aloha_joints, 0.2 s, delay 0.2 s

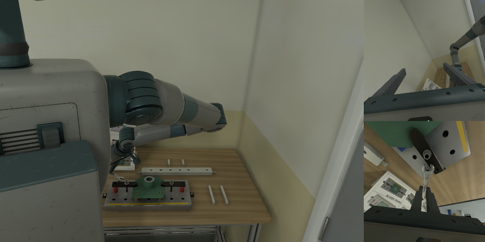R joints 45 59 -84 122 25 -53 55, 526 -252 96, 49 22 -84, -41 91 0, 12. L joints 49 17 -6 106 101 -82 133, 597 50 615, 4 -100 -7, -94 -1 -35, 128. Torso joints 931. Base. Camera -497 -53 805, 80 -44 -41, -46 -89 6
[0.863, 0.299, -0.113, 1.853, 1.761, -1.429, 2.328, 1.00, 0.779, 1.037, -1.464, 2.132, 0.438, -0.925, 0.955, 0.10, 0.931, 0.000, 0.000, 0.000]

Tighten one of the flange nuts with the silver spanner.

[0.863, 0.299, -0.113, 1.854, 1.761, -1.429, 2.329, 1.00, 0.760, 1.051, -1.464, 2.144, 0.416, -0.924, 0.967, 0.00, 0.931, 0.000, 0.000, 0.000]
